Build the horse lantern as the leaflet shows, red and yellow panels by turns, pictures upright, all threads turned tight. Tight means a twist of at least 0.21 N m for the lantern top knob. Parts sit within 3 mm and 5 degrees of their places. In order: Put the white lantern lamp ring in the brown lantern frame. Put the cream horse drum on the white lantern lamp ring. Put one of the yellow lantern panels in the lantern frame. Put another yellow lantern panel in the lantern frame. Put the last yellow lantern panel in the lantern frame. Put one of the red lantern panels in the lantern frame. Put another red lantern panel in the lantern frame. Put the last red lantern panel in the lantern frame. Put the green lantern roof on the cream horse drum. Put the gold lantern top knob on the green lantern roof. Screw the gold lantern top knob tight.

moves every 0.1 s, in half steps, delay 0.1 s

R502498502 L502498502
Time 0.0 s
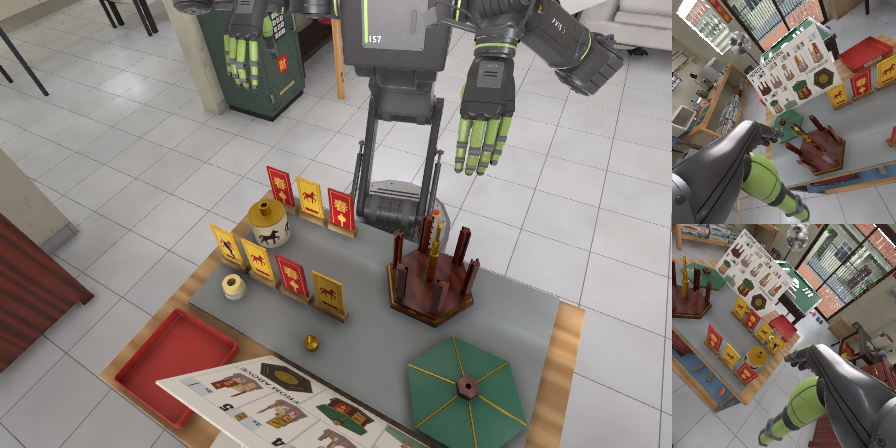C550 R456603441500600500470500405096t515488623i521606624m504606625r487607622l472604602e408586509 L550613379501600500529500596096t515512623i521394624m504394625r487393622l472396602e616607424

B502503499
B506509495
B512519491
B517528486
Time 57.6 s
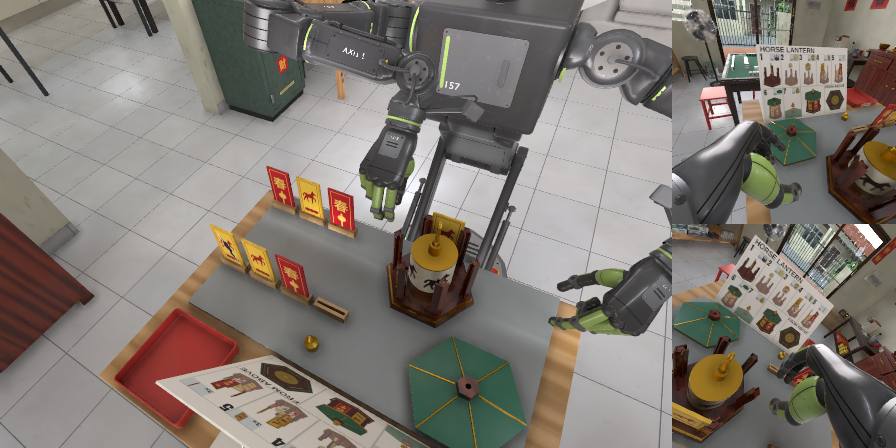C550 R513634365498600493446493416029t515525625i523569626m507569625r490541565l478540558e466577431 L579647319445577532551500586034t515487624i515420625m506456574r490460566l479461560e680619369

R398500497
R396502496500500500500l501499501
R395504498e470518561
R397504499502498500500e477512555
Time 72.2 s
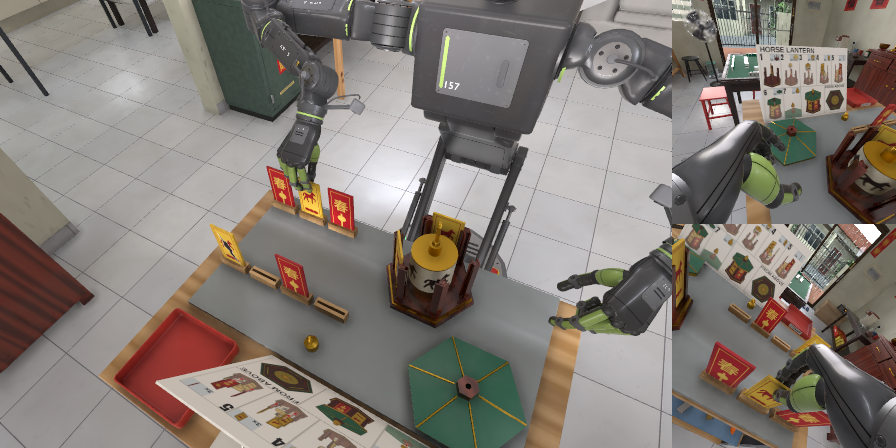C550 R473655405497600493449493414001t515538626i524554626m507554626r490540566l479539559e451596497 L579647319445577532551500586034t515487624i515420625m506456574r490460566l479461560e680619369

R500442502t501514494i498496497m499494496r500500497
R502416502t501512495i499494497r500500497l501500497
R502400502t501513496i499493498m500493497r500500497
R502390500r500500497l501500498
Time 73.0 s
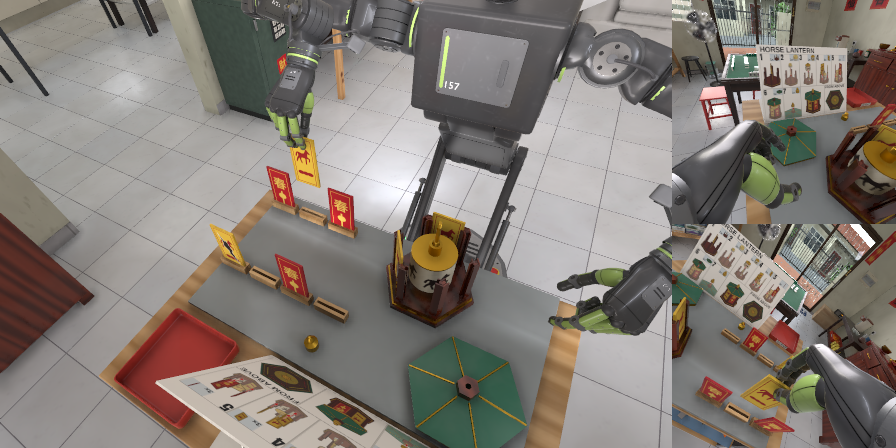C550 R475621404498600492451492413000t515540625i524554626m507554626r490540560l479540555e452586496 L579647320445577532551500586034t515487624i515420625m506456574r490460566l479461560e680619369

R567440438500474500500r500501498l500501498
R569448432500470500500
R572458431500468500500
R574464431500468500500r499501499l500501499e519456418
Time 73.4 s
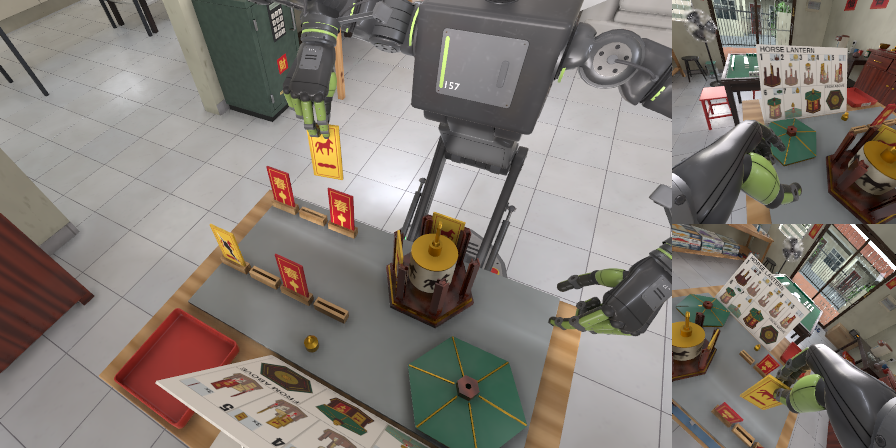C550 R489607390499600493469493405000t515540625i524554626m507554626r490540558l479540552e454573480 L579647319445577532551500586034t515487624i515420625m506456574r490460566l479461560e680619369

R576468431500468498500e523460418
R578472430498468498500e527468417
R578476428498466500500r500502499e529478415
R576482427498466500500e534486414
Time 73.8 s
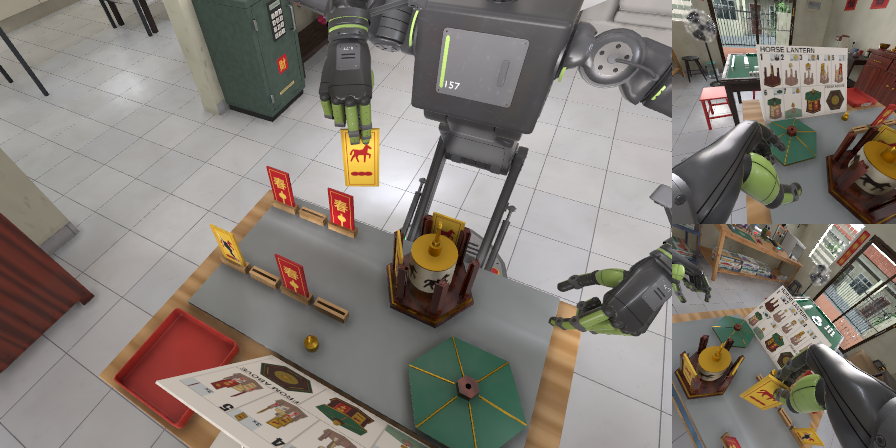C550 R506600374500600494493494400000t515540625i524554626m507554626r490541557l478541552e459564462 L579647319445577532551500586034t515487624i515420625m506456574r490460566l479461560e680619369

R576486427498466500500e538492412
R576494429500466500500e540500412
R578500428500466500500e544508411
R576510429498468500500e548516413
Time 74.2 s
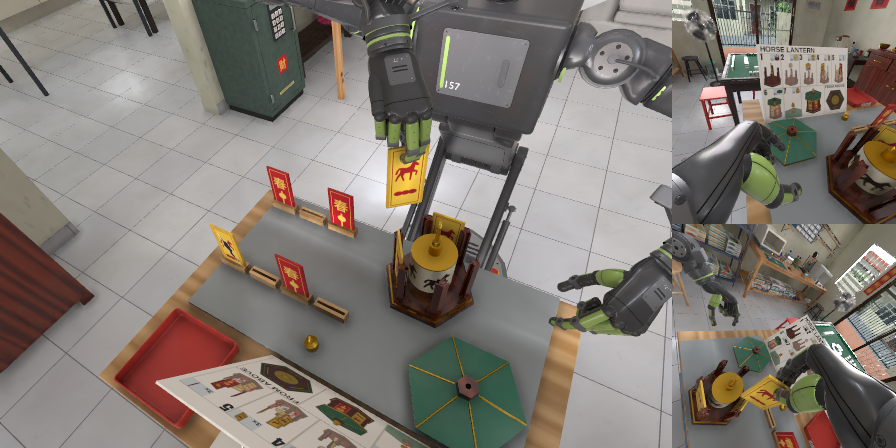C550 R523598358501600495519494402000t515540625i524554626m507554626r490543556l478541551e467562442 L580647319445577532551500586034t515487624i515420625m506456574r490460566l479461560e680619369

R574522431498468500500e549526416
R567542438498472500500e544536423
R555562449498476498500e535544436
R532574470498484500500
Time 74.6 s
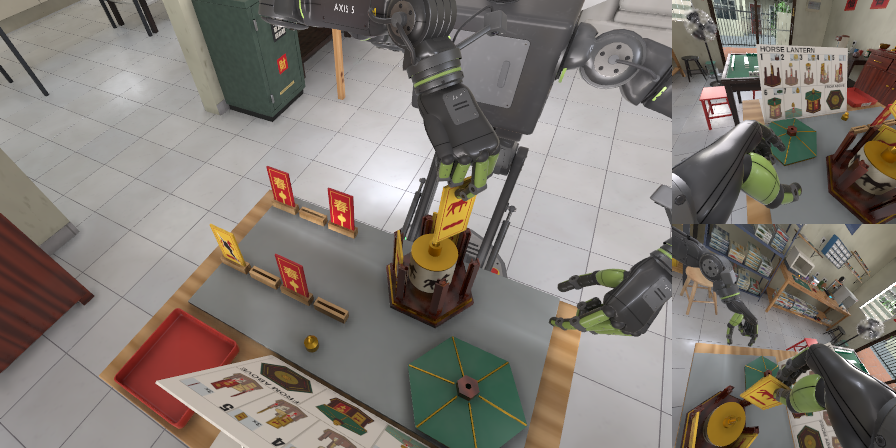C550 R539603342502600495541495409000t515540625i524554626m507554626r490543556l478541551e478567424 L580647319445577532551500586034t515487624i515420625m506456574r490460566l479461560e680618369

R509572491
R500548502
R497520506
R499506504
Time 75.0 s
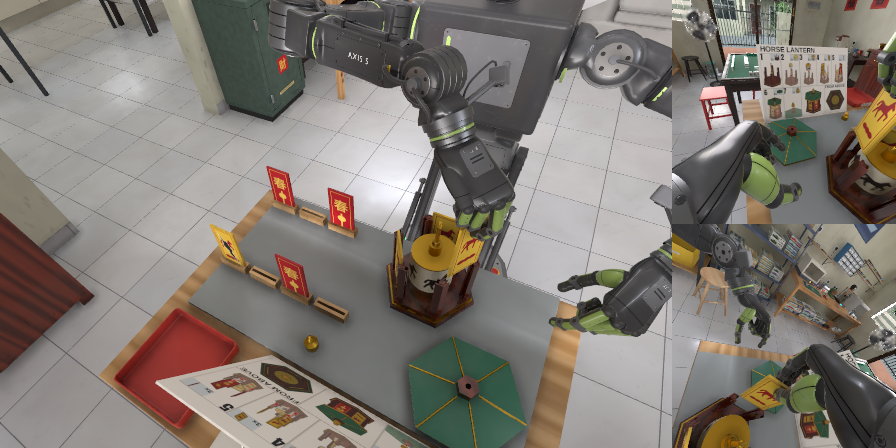C550 R544617338502600495548495412000t515540625i524554626m507554626r490543556l478541551e479574418 L579647319445577532551500586034t515487624i515420625m506456574r490460566l479461560e680618369

hold
hold
hold
R497498504
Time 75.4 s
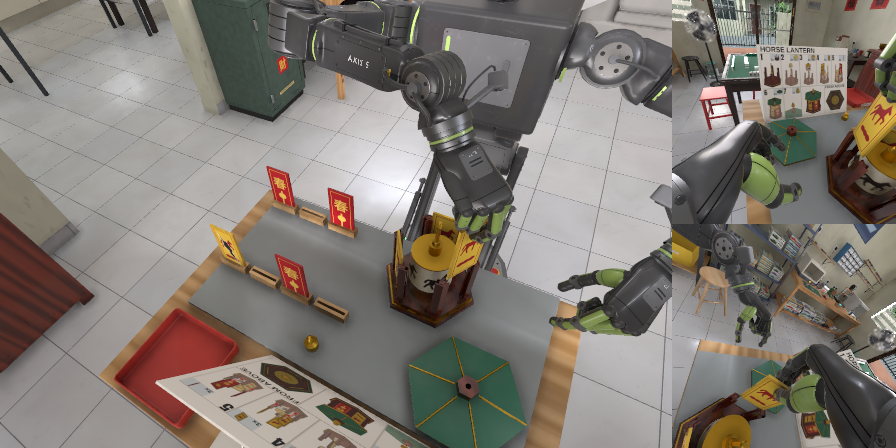C550 R544619338502600495548494412000t515540625i524554626m507554626r490543556l478541551e479575418 L580647319445577532551500586034t515487624i515420625m506456574r490460566l479461560e680618369

hold
hold
Rt502513495
hold
R499496506
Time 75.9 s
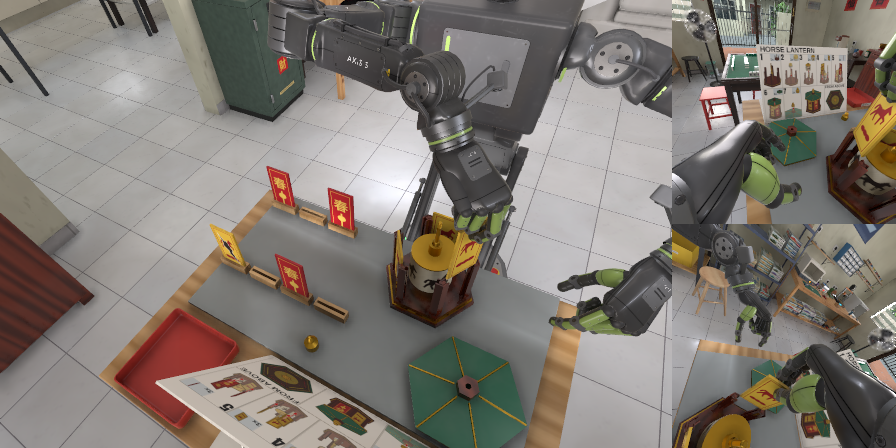C550 R544619338502600495548494412000t515540625i524554626m507554626r490543556l478541551e479575418 L580647319445577532551500586034t515487624i515420625m506456574r490460566l479461560e680618369

hold
R499498504
hold
hold
R499500506498498498500
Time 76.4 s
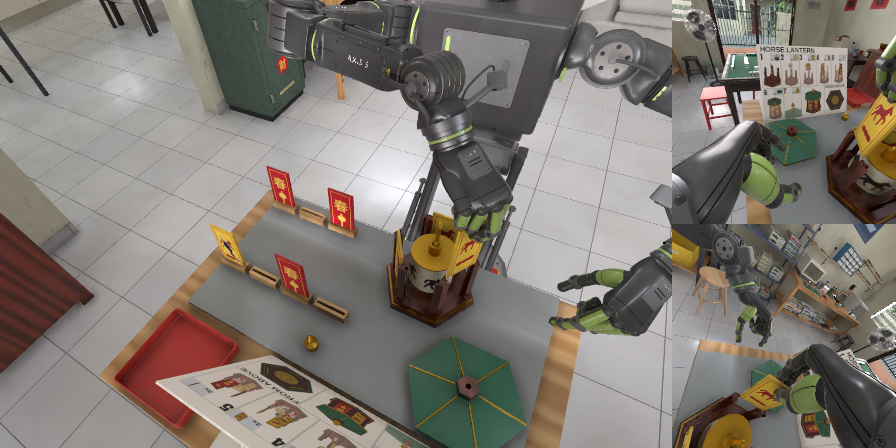C550 R544619338502600495548494412000t516540625i524554626m507554626r490543556l478541551e479575418 L580647319445577532551500586034t515487624i515420625m506456574r490460566l479461560e680618369

R497504508498496498500
R497512506
R497516504
R499514504
